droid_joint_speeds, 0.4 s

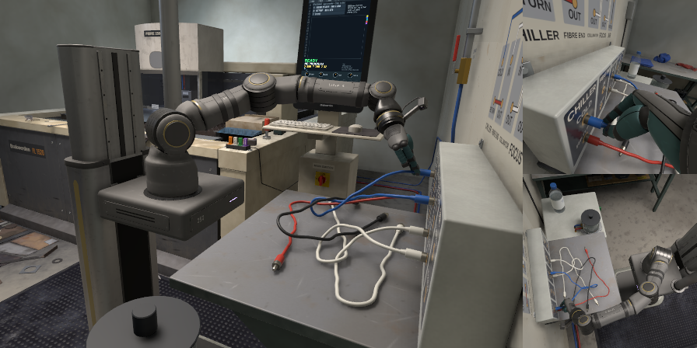R joints -57 66 -68 55 11 70 125, 627 142 120, 57 -5 -82, -10 -100 0, 0, tips 5 34 104, 13 46 106, 6 38 53. Torso joints 504. Base. Camera 633 -671 318, -41 87 -28, 90 44 3

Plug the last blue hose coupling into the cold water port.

[-0.14, -0.06, -0.03, 0.22, -0.03, -0.08, 0.01, 1.00, -0.001, -0.014, 0.005, -0.002, 0.015, 0.008, 0.000, 0.000, 0.005, 0.000, 0.001, 0.000, -0.001]
